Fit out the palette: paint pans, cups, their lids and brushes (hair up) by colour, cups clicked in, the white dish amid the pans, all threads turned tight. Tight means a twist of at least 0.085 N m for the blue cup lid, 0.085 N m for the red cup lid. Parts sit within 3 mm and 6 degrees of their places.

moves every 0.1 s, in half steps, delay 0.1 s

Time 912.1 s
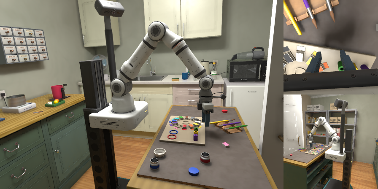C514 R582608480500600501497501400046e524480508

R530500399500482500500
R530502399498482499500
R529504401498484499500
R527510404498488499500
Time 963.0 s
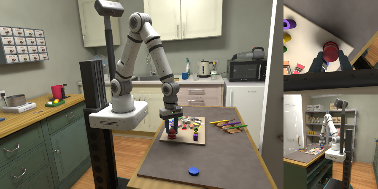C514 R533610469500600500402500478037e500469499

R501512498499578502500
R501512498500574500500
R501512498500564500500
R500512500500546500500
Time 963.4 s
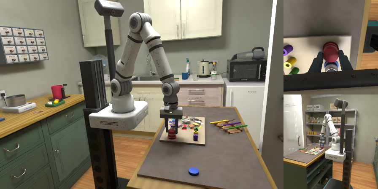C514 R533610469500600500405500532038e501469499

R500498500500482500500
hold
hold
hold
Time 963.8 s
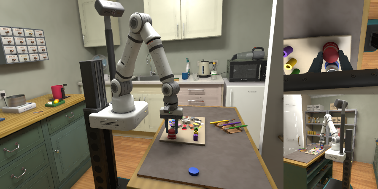C514 R533610469500600500404500529037e501469499

hold
R500504500500516500500
R502510501500530500500
R500510500500528500500
R500510500500520500500
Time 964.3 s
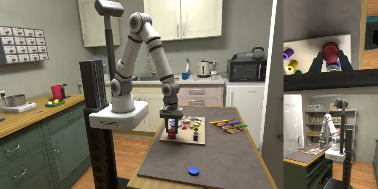C514 R533610469500600500408500538037e501470499

R500510500502512501500
hold
hold
R500510500500518500500
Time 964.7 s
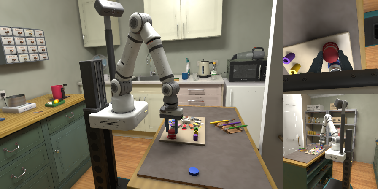C514 R533610469500600500411500546037e501470499

R500510500500530500500
R502512501500526500500
R502512501
hold
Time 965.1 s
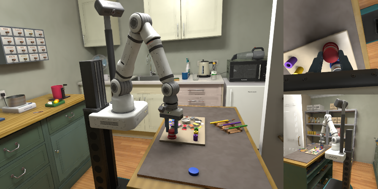C514 R533610469500600500418501557037e501470499

hold
R502506501502502501490
R502502501502500501510
R502500501500500500507
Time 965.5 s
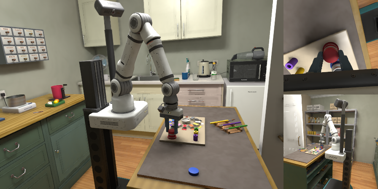C514 R533610469500600500419500558037e501470499

hold
hold
R500498500
R500484500
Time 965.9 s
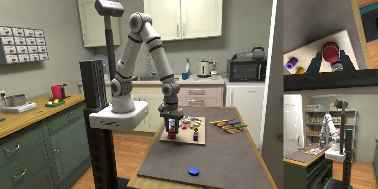C514 R533610469500600500419500558044e501470499

R499466497500496500500
R501444485500472500500
R504432469500446500509
R507444454502426501500
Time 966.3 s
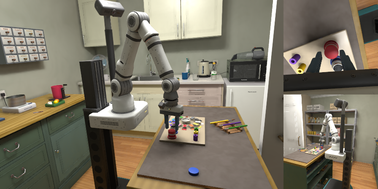C514 R533601467500600500412501547044e495465504

R507468445502414501500
R509488442500408500500
R507496441500408500500
R507500441500408500500
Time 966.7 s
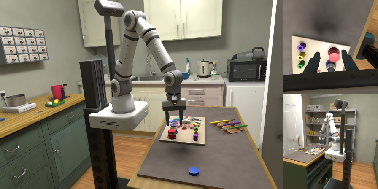C514 R535595456500600500401500487053e494467500

R508500439500408500500
R511502438500408500500
R510500440500410500500
R508500439501410498500
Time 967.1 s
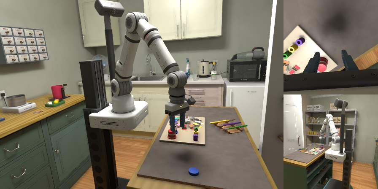C514 R536595445500600501425500434053e496470494

R507500441501408498500
R508500439498408499500
R508500439498408499500
R508500439500408500500
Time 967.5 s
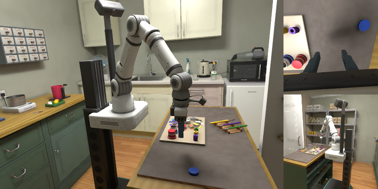C514 R538595432500600501481501402053e498474487

R510500440500408500500
R510502440500410500500
R507502441499410497500
R507504441501408498500
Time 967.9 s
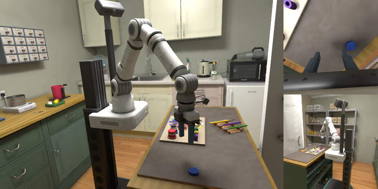C514 R540595419499600501545501411053e500480480

R507508441500408500500
R509522446498408499500
R507536454499410497500
R503556466501416498500
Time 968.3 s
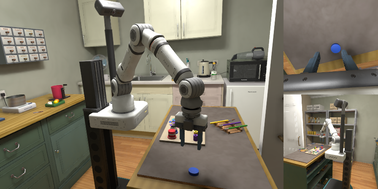C514 R542597407500600500591501458053e502487472

R503572475500426500500
R503566486498452499500
R501546494498478499500
R497522501
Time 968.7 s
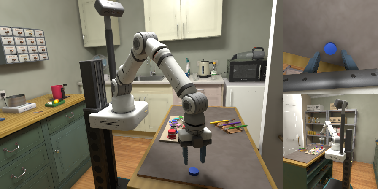C514 R543610401500600501600500508053e505496465

hold
hold
hold
hold
R500506500
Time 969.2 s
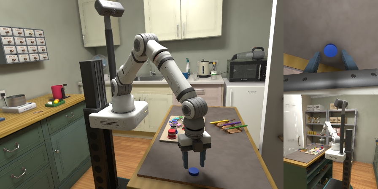C514 R543613401500600500599500510053e505497464

R500512500
R500520500
R500526500
R500524500
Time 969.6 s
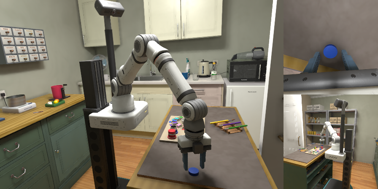C514 R543616401500600500600500510053e506499463

R500516500
hold
hold
R500500500500500500476
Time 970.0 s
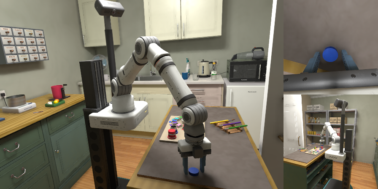C514 R543619401500600500600500510053e506501462

hold
hold
hold
hold
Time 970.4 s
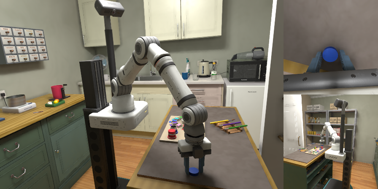C514 R543619401500600500600500510038e506501462

hold
hold
hold
R499484502
R498462504500498500500
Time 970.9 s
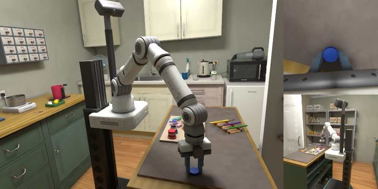C514 R543619401500600500600500510037e506501462

R497434514500494500500
R497416532500490500500
R496426563500484500500
R496450589500478500500
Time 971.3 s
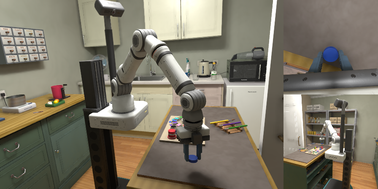C514 R542605406500600500599500515037e504492468

R494476606502474501500
R494490611502474501500
R493498613502476501500
R491500612500476500500
